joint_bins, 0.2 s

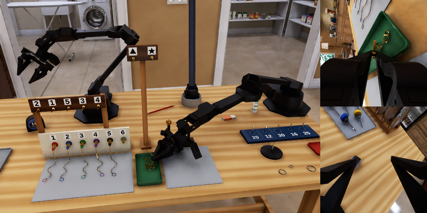R joints -92 -42 135 31 54 102, 135 -726 1045, 39 -56 -73, -50 -79 34, 66. L joints 60 72 25 1 25 104, 452 -200 849, 43 -74 -51, -47 30 -83, 6. Camera 1180 -214 1477, -87 4 -49, 5 100 -1

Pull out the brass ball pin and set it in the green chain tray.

128 128 128 128 128 128 255 128 128 127 128 128 128 81
